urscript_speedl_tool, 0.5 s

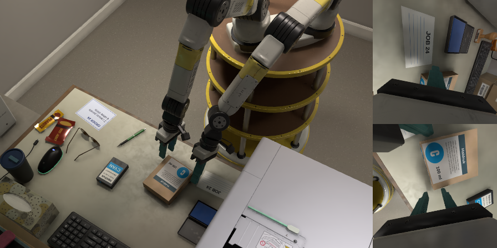R -118 1314 815, -18 98 -10, -63 -19 -75, 40. L -11 1328 698, -33 82 -47, -52 -57 -64, 0. Camera 2062, -3 81 58, 100 3 0

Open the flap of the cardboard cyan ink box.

speedl(in_tool([0.003, -0.005, 0.002, 0.00, 0.00, 0.00]), a=5) # right
rq_move(163) # right
speedl(in_tool([-0.007, -0.003, -0.002, 0.00, 0.00, 0.00]), a=5) # left
rq_move(254) # left
